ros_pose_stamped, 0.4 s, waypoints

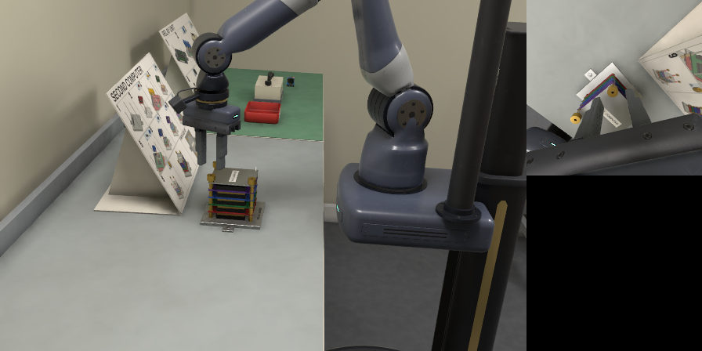R 449 129 136, -1 -1 -100, 91 -42 0, 36. Base. Camera 263 1322 605, 6 -92 -38, -100 -8 4
pose: {position: {x: 0.4487, y: 0.1291, z: 0.1363}, orientation: {x: 0.842, y: 0.540, z: -0.004, w: 0.001}}
gripper: {position: 0.0355}
base: {forward: 0.0000, left: 0.0000, turn_left: 0.000}

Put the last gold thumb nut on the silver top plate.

pose: {position: {x: 0.4614, y: 0.0566, z: 0.1652}, orientation: {x: 0.730, y: 0.683, z: 0.006, w: 0.003}}
base: {forward: 0.0002, left: -0.0008, turn_left: 0.000}
